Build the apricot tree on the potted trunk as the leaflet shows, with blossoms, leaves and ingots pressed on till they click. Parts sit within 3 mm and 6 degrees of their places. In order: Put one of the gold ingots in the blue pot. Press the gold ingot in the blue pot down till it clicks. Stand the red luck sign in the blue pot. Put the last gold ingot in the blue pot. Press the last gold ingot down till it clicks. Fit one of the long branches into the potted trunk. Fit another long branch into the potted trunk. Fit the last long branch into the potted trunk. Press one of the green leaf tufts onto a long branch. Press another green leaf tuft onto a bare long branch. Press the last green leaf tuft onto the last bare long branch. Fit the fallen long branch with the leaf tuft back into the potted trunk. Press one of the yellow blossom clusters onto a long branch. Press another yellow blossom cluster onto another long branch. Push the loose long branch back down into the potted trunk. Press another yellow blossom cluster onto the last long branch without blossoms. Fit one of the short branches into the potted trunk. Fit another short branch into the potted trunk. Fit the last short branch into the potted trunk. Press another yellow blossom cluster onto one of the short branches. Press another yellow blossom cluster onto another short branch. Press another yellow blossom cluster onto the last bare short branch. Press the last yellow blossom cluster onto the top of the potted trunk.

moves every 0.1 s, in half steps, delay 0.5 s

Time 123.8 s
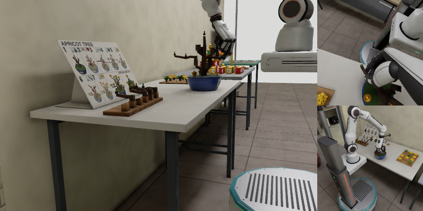C511 R585508642477591535578539451007t522551677i533579678m509578678r485561580l469559572e631375577

Rt500499500i500502500m500502500
Rt500499500i500503500m500502500
Rt500498500i500503500m500503500
R502496499t500493500i500508500m500509500r500499502l501498504
R507484496t499488500i500513500m500514500r500497509l500498504
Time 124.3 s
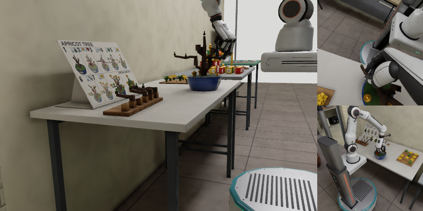C511 R585507642477591535578538451010t522549677i533580678m509579678r485561580l469559572e631375577

R511468491t499491500r500499507l501497505
R514450480500496500500r500499504l501499506
R512440468499490498500r500500503
R500440452499480498500r500500503l500500504
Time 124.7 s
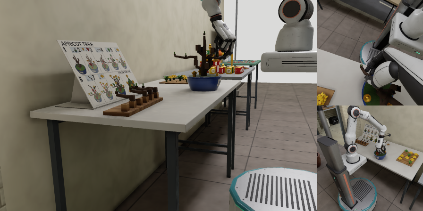C511 R585507642477591535578538451014t522547677i533583678m509582678r485561580l469559572e632375577

R485448440498470497500r500500503
R472458433497464495500r500500503l500500503
R464472433497462495500l501500502
R459482436497462495500r500499502l501500502
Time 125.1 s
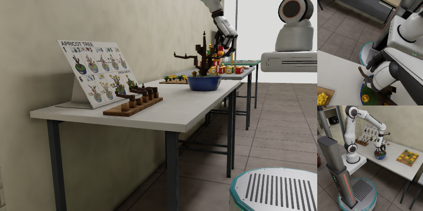C511 R588499639476591534579539453037t521537677i533595678m509595678r486559588l470556580e639373569

R456486438497464495500
R450492439497462495500r500499501
R442498438497462495500
R437506441498462497500
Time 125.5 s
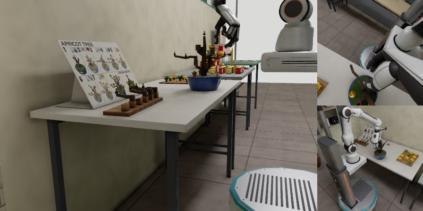C511 R582488623471592526590536476038t521537677i533596678m509595678r486558592l469556584e647372562

R431512443496462497500
R425518444496462497500
R419522442499462498500
R418526440499462498500
